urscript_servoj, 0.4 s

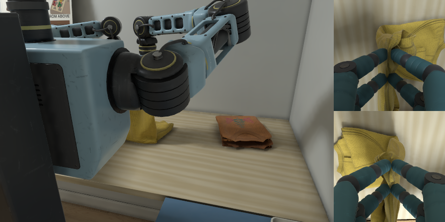R joints 113 27 -104 97 -70 85 68, 459 -67 202, 0 0 -100, -100 3 0, 0, tips 19 -5 132, 19 10 132, -19 9 132, -19 -6 133. L joints 98 26 -86 95 -82 96 67, 462 60 202, 0 0 -100, 100 -3 0, 0, tips 19 8 131, 19 -8 132, -19 -10 131, -19 5 132. Torso joints 660. Base. Camera -325 -361 465, 89 26 -38, 27 -96 -2
servoj([1.9682, 0.4700, -1.8101, 1.6885, -1.2273, 1.4793, 1.1909]) # right
rq_move(255) # right
set_thumb([0.019, -0.005, 0.132]) # right
set_index([0.019, 0.010, 0.132]) # right
set_middle([-0.019, 0.009, 0.132]) # right
set_ring([-0.019, -0.006, 0.133]) # right
servoj([1.7119, 0.4611, -1.5082, 1.6542, -1.4322, 1.6808, 1.1770]) # left
rq_move(255) # left
set_thumb([0.019, 0.008, 0.131]) # left
set_index([0.019, -0.008, 0.132]) # left
set_middle([-0.019, -0.010, 0.131]) # left
set_ring([-0.019, 0.005, 0.132]) # left
set_torso([0.660])
set_base([0.000, 0.000, 0.0000])

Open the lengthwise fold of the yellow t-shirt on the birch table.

servoj([1.9790, 0.5075, -1.8099, 1.7998, -1.2333, 1.4600, 1.2614]) # right
set_thumb([0.019, 0.026, 0.109]) # right
set_index([0.019, -0.034, 0.096]) # right
set_middle([-0.019, -0.034, 0.095]) # right
set_ring([-0.019, 0.037, 0.094]) # right
servoj([1.7049, 0.4974, -1.5063, 1.7657, -1.4285, 1.6691, 1.2515]) # left
set_thumb([0.019, -0.023, 0.110]) # left
set_index([0.019, 0.036, 0.095]) # left
set_middle([-0.019, 0.032, 0.097]) # left
set_ring([-0.019, -0.036, 0.095]) # left
set_base([0.000, 0.000, -0.0001])
